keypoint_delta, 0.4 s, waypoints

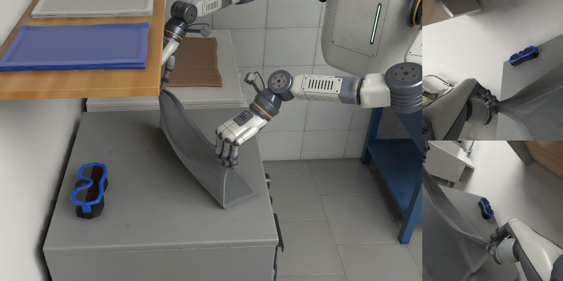R -147 710 1213, -7 99 -8, -64 -11 -76, 0, tips 20 46 122, 20 61 126, 5 56 125, -12 51 122, -28 53 109. L 34 724 889, -16 98 -10, 86 19 47, 0, tips 17 -42 123, 23 -56 127, 4 -49 124, -12 -47 122, -28 -49 109. Camera 891, 0 60 80, 100 0 0

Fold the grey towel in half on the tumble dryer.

R471560481498500498498500498t501533479i499472488m500489494r500500500l500500500 L471560480498500500498500500t504462477i496531485m501509494l500500500
